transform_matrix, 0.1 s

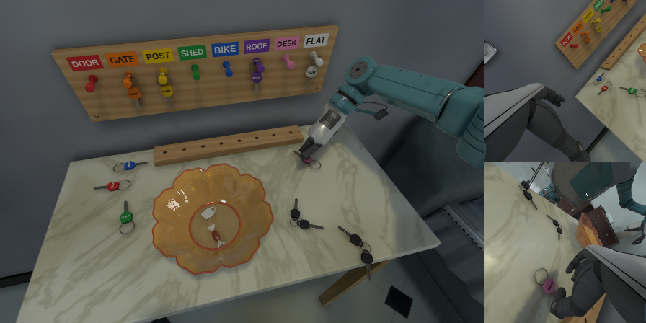R 563 -290 38, 20 14 -97, -56 83 0, 20, tips 17 22 106, 17 71 108, 6 43 74. L 451 400 241, -1 0 -100, -99 15 1, 96, tips 15 12 123, 21 -106 124, 4 -106 125. Base. Head -13 49. Camera 175 -17 504, 64 -14 -75, -22 -98 0
right matrix: -0.801 -0.564 0.202 0.563 -0.546 0.826 0.142 -0.290 -0.247 0.004 -0.969 0.038; gripper: 0.020; thumb: 0.017 0.022 0.106; index: 0.017 0.071 0.108; middle: 0.006 0.043 0.074
left matrix: -0.150 -0.989 -0.006 0.451 -0.989 0.150 0.004 0.400 -0.004 0.006 -1.000 0.241; gripper: 0.096; thumb: 0.015 0.012 0.123; index: 0.021 -0.106 0.124; middle: 0.004 -0.106 0.125
base: 0.000 0.000 0.000
head: -0.219 0.854

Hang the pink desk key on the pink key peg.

right matrix: -0.801 -0.564 0.203 0.564 -0.545 0.826 0.142 -0.291 -0.247 0.003 -0.969 0.034; index: 0.017 0.072 0.108; middle: 0.006 0.043 0.075
left matrix: -0.150 -0.989 -0.006 0.451 -0.989 0.150 0.004 0.400 -0.004 0.006 -1.000 0.240
